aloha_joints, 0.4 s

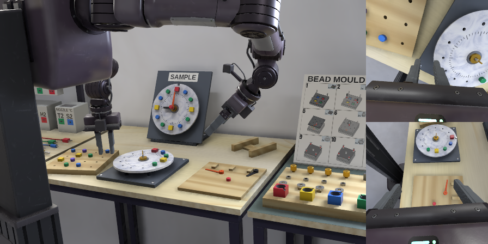R joints 81 60 -104 95 -60 37 13, 410 -189 189, -28 64 -72, 92 40 0, 110. L joints 75 49 -119 127 -61 -32 28, 258 169 83, 0 -1 -100, 70 -71 1, 26. Torso joints 887. Base. Camera -530 -1083 571, 65 71 -27, 73 -68 -7
[1.301, 0.847, -2.081, 2.222, -1.062, -0.563, 0.482, 0.24, 1.415, 1.054, -1.809, 1.658, -1.042, 0.647, 0.232, 1.00, 0.887, 0.000, 0.000, 0.000]

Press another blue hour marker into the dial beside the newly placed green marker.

[1.228, 1.278, -2.158, 2.301, -0.855, -0.646, 0.287, 0.24, 1.417, 1.053, -1.808, 1.656, -1.044, 0.649, 0.232, 1.00, 0.886, 0.000, 0.000, 0.000]
